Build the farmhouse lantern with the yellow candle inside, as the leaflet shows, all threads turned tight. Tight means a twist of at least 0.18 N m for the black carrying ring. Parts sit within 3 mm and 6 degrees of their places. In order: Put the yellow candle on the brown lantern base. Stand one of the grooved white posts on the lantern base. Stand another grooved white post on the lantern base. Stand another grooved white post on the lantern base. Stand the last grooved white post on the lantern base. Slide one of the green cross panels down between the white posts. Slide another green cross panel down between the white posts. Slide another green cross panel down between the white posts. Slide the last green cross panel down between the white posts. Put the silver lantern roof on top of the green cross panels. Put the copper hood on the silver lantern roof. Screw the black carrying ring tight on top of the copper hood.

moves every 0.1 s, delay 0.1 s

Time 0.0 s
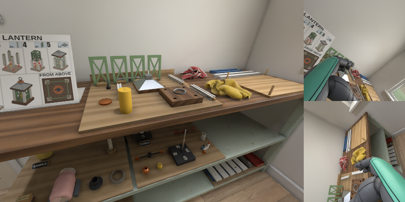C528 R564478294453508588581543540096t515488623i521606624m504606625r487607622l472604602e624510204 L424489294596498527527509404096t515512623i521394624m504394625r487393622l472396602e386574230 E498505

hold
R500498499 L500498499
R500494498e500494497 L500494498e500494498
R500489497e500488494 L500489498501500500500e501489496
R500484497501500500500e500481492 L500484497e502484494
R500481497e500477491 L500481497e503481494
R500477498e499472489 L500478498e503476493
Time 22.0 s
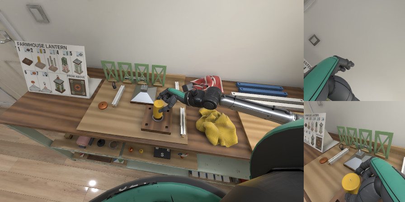C550 R509609334432572484477500597025t515519624i516573625m506544563r490543556l478542551e617560270 L401493321589498546546509412096t515512623i521394624m504394625r487393622l472396602e387571237 E485549

R500500500500500500500
hold
R500499500
hold
R500501501
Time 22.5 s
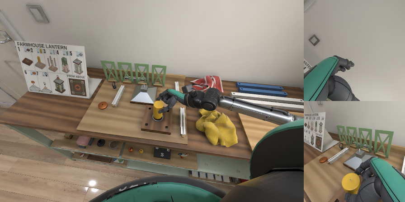C550 R509609334432571484477500597025t515519624i516573625m506544563r490543556l478542551e616561270 L401493321589498546546509412096t515512623i521394624m504394625r487393622l472396602e387571237 E485549

R500503501
R500505501
R501505501499500500500
R501504501
R500504501t503517497
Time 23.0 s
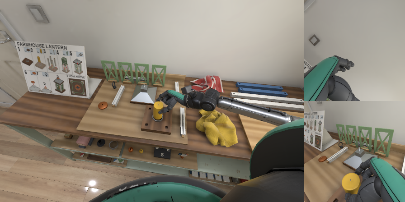C550 R509612335432571483477501597025t515519624i516573625m506544563r490543556l478542551e616562270 L401493321589498546546509412096t515512623i521394624m504394625r487393622l472396602e387571237 E485549

R500505500
R500505500
R500505499
R500505499
R500505500
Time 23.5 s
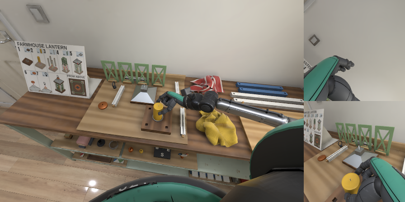C550 R509614335432571483477501597025t516518625i516573625m506544563r490543556l478542551e615563270 L401493321589498546546509412096t515512623i521394624m504394625r487393622l472396602e387571237 E485549

R500505500
hold
hold
L500500500
hold
R500501500t500513498i501487498
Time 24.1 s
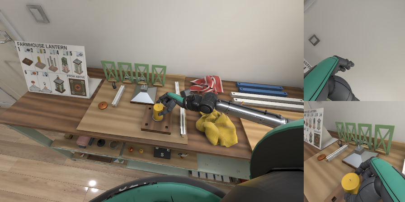C550 R509615335432571483477501597025t517518625i516572625m506544563r490543556l478542551e615564270 L401493321589498546546509412096t515512623i521394624m504394625r487393622l472396602e387571237 E485549

Rt500505499i500496499
Rt500499500i500501500
Rt500499500i500501500
Rt500498500i500502500
Rt500498500i500502500
Rt500495500i500506500m500500502r500499501l500499501
Rt499491500i500511500m500499506r501497503
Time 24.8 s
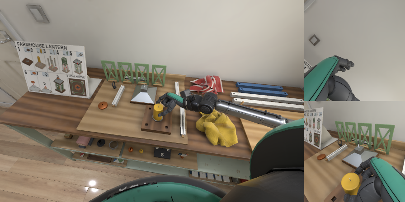C550 R509616335432571483477501597030t516515625i516575625m506544563r490543556l478542551e615564270 L401493321589498546546509412096t515512623i521394624m504394625r487393622l472396602e387571237 E485549

Ri500511500m500500507r500498506l500499504
Rm500500506r500499504l501497505
Rm500500506r500500503l501498506
Rr500500502l501500503
R501497500r500500502l500501503
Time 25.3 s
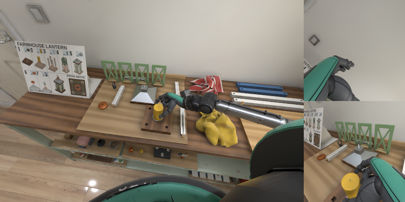C550 R509616335432571483477501597044t515506625i516587625m506544572r490540562l478539557e615564270 L401493321589498546546509412096t515512623i521394624m504394625r487393622l472396602e387571237 E485549

R503486501r500500502l500500502e506486503
R507473502500502500500m500500501r500500502l500500502
R510466505499509500500r500500502
R511468508498518500500r500500502
R512477512498525501500i499500500
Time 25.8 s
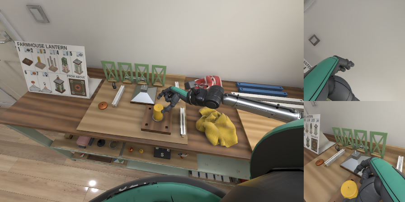C550 R513604337431571491489502599044t515506625i516587625m506544574r490540565l478539559e618557269 L401493321589498546546509412096t515512623i521394624m504394625r487393622l472396602e387571237 E485549

R514487515498529501500
R516495518497530500500
R516499520496530499500
R516502520496530499500
R515505519495530498500
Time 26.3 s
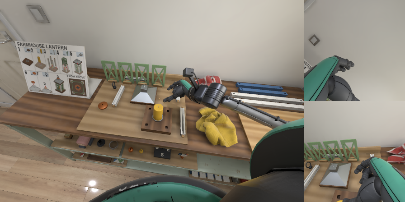C550 R520600346433572519534507594044t515506625i515587625m506544574r490540566l478539559e614569264 L401493321589498546546509412096t515512623i521394624m504394625r487393622l472396602e387571237 E485549

R515507519495530497500e469534509
R514509520495530497500e466530514
R514511520495530496500e463527517
R514513520495529496500e461524519
R513514520495529495500e460520522
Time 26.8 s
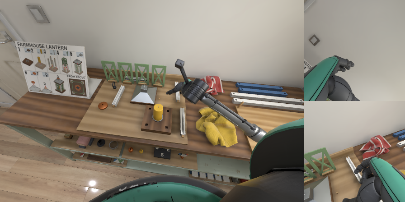C550 R530605359456577545580511559044t515506625i515587625m506544574r490540566l478539559e595587270 L401493321589498546546509412096t515512623i521394624m504394625r487393622l472396602e387571237 E485549

R513516520494529495500
R512517520494529494500
R512520520495529493500
R511525520496528493500
R510529518496526493500
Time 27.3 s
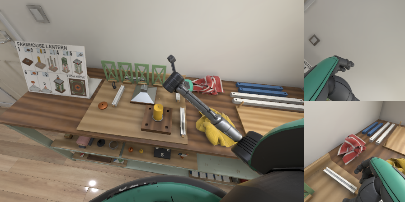C550 R537614368487584552599506516044t515506625i515587625m506544574r490540566l478539559e578592279 L401493321589498546546509412096t515512623i521394624m504394625r487393622l472396602e387571237 E485549

R508529514497518495500
R504524509499509497500e487498508
R502515504
R502505501500500500500
hold
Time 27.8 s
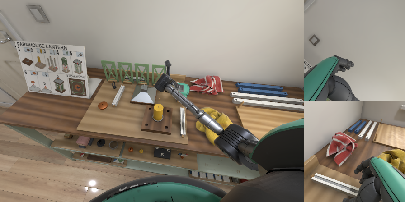C550 R541625374503586551600500494044t515506625i515587625m506544574r490540566l478539559e566592285 L401493321589498546546509412096t515512623i521394624m504394625r487393622l472396602e387571237 E485549

hold
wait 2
Rt499505500i500494500
Rt499510500i500489500
Rt500511500i501488500
Rt500510500i500488500
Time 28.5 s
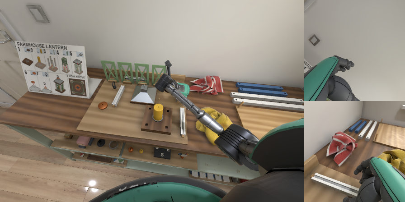C550 R541625374503586551600500494037t515510625i515582625m506544574r490540566l478539559e567592285 L401493321589498546546509412096t515512623i521394624m504394625r487393622l472396602e387571237 E485549

Rt500509500i500495500
Rt500503500i500496500
Rt501502499i501495499
Rt500501500i500498500
Rt500503499i500497499
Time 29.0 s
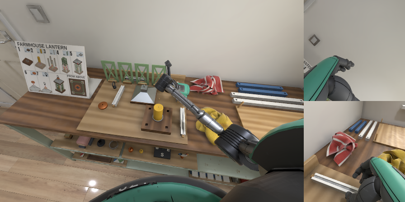C550 R541625374503586551600500494021t515521624i515571625m506544574r490540566l478539559e567592285 L401493321589498546546509412096t515512623i521394624m504394625r487393622l472396602e387571237 E485549

Rt501510499i501492499m500500498r500500498l501500498
Rt500501500i499500500m501500500r500500501l501500500
Rt500505499i500495499m500500499r500500499l500500499
Rt499496501i499505501m500500501r500500501l500500501
hold
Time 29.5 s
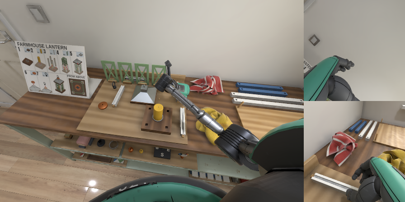C550 R541625374503586551600500494013t515527624i515566624m507543573r490540565l479539559e567592285 L401493321589498546546509412096t515512623i521394624m504394625r487393622l472396602e387571237 E485549

Rr500500501
hold
hold
R499509501
R499518503
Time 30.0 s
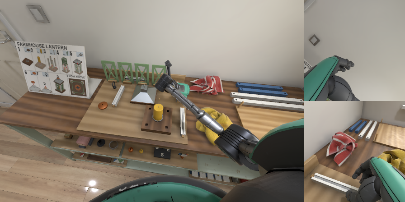C550 R541625374503586551600500494018t515524625i515570625m506543574r490540566l479539559e567592285 L401493321589498546546509412096t515512623i521394624m504394625r487393622l472396602e387571237 E485549

R499524503
R500522502
R500518501
R500512500
hold
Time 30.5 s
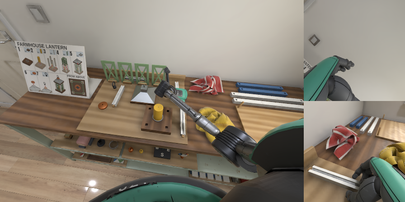C550 R540636375503586551600500494018t515523625i515570625m506543574r490540566l479539559e564594284 L401493321589498546546509412096t515512623i521394624m504394625r487393622l472396602e387571237 E485549

R500501500
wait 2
Rt500507500i500495500
hold
Ri500495500
Rt500505500i500495500
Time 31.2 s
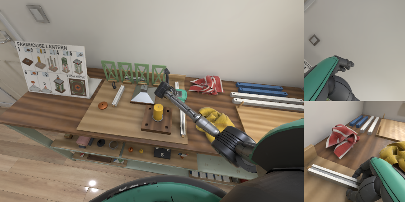C550 R540637375503586551600500494012t515528625i515567626m506543574r490540566l479539559e564594284 L401493321589498546546509412096t515512623i521394624m504394625r487393622l472396602e387571237 E485549

Rt500504500i500495500
Rt500501500i500498500
Rt501511496i502488496m500500499r500500499l500500499
Rt503523491i504478491m500500497r500500497l500500497
Rt504531486i506471486
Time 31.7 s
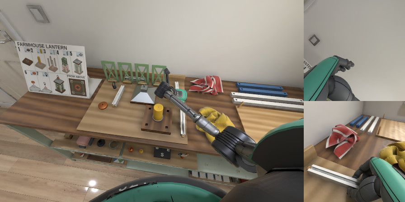C550 R540637375503586551600500494007t515531625i515563626m506543574r490540566l479539559e564594284 L401493321589498546546509412096t515512623i521394624m504394625r487393622l472396602e387571237 E485549

Ri505472487m500500497r500500497l501500497
R500492500500499497500m500500497r500500497l501501498
R499479500499498493500t503527489i505475490m500500497l501501498
R498465500497496486500t502519494i503483494m500500497r500500497l500500498
R496456500494493479500t501513496i502488496m500500497r500500497l500500498
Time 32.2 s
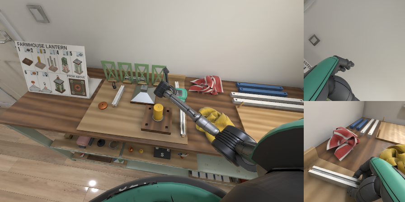C550 R540633375506586550600495496005t515533624i515562625m506544569r490540561l479540555e564593285 L401493321589498546546509412096t515512623i521394624m504394625r487393622l472396602e387571237 E485549

R495453501493490475500t502516495i503484495m500500497l500500498e501484522
R494456500492489473500t502520493i503481493m500500497r500501497l500501498e502484520
R495461500491488473500t503523491i504478491m500500497l500501498e498492511
R495465499490487474500t503526490i504476490e495499503
R494467499490486476500t504529488i505473488m500501498r500501499l500501499e497502498
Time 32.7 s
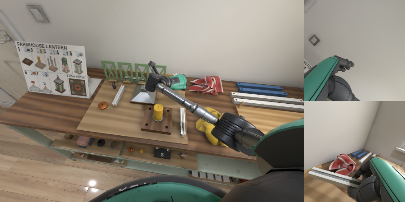C550 R539611375535583543588455515006t514532624i515562625m507544565r490541557l478541552e564587293 L401493321589498546546509412096t515512623i521394624m504394625r487393622l472396602e387571237 E485549

R494469499490485476500t505530487i505472487e500504495
R494472498489484477500r499502499e502506491
R495474497487483477500e503509488
R495475498487482479500e504509486
R495477498486482480500e503511485
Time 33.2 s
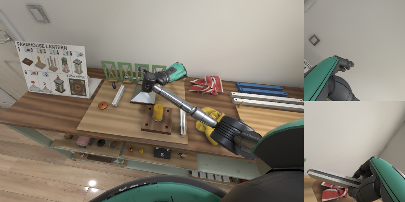C550 R537595374556572541555431547005t514533624i515562625m507545563r490542556l478542551e563589291 L401493321589498546546509412096t515512623i521394624m504394625r487393622l472396602e387571237 E485549

R495477498485482480500e507507488
R494478497485481481500
R494479497484481483500
R494480497482481485500
R495481497481480486500
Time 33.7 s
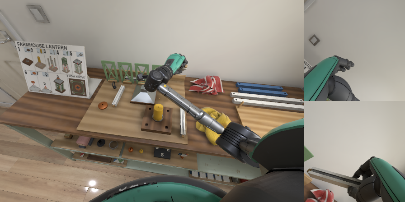C550 R534583373565563543511436576005t514533624i515562625m507545563r490543556l478542551e568591287 L401493321589498546546509412096t515512623i521394624m504394625r487393622l472396602e387571237 E485549

R494481497481480487500
R494482496480480489500
R493482496479480491500
R493483496479480492500
R493483496479479494500e503485515
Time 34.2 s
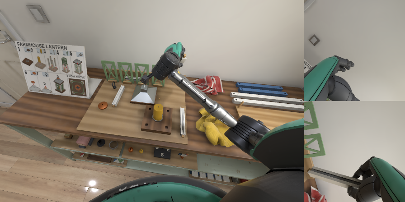C550 R531574371564564544471468590005t515533624i515562625m507545563r490543556l478542551e575586290 L401493321589498546546509412096t515512623i521394624m504394625r487393622l472396602e387571237 E485549

R493484496478479496500e502483517
R493485496477479498500e501481519
R492487496477479500500
R492488496478479502500
R492489496478479504500
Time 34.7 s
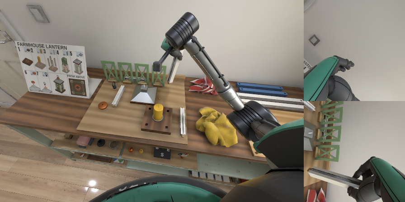C550 R527567369553575539438504578005t515533624i515562625m507545563r490543556l478542551e575578299 L401493321589498546546509412096t515512623i521394624m504394625r487393622l472396602e387571237 E485549

R492490495479479506500
R492491495481478508500e500483512
R492492495482477510500e513478511
R493494495484477512500e521476508
R493496495485477514500e520481504
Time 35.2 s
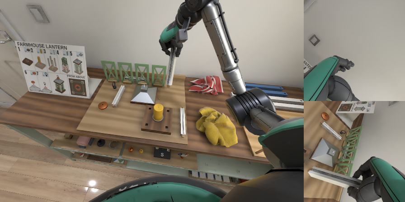C550 R522563366532591526412518544005t515533624i515562625m507545563r490543556l478542551e574570305 L401493321589498546546509412096t515512623i521394624m504394625r487393622l472396602e387571237 E485549

R494498495488477516500e512491501
R494499495490476517500
R493502494493476517500
R493502495496475517500
R493504495499475517500e501503497
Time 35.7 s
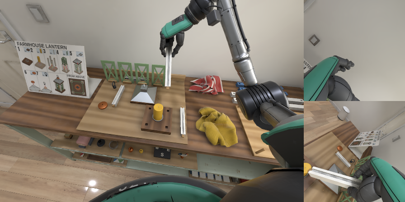C550 R517562363498599513400498501005t515533624i515562625m507545563r490543556l478542551e578566306 L401493321589498546546509412096t515512623i521394624m504394625r487393622l472396602e387571237 E485549

R494505494501475518500e502503497
R494505494503476517500
R494507494506476517500
R494508494508476516500e494506498
R494509494511476516500e500502499
